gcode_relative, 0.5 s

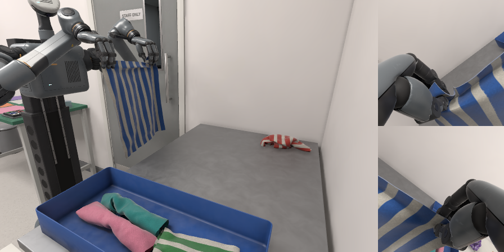R 546 -78 1224, 28 0 -96, 96 1 28, 0, tips 17 46 121, 24 57 125, 6 55 123, -13 52 121. L 547 154 1226, 28 0 -96, -96 0 -28, 0, tips 18 -47 120, 24 -57 124, 6 -56 124, -13 -53 121. Base. Camera 1187 -632 1260, -46 83 -32, 88 48 0

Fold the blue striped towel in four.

T1 G91 G1 X0.0 Y-1.7 Z-75.3 A0.1 B4.7 C0.1 S0.0
T2 G91 G1 X0.6 Y-0.8 Z-75.4 A0.0 B4.7 C-0.1 S0.0
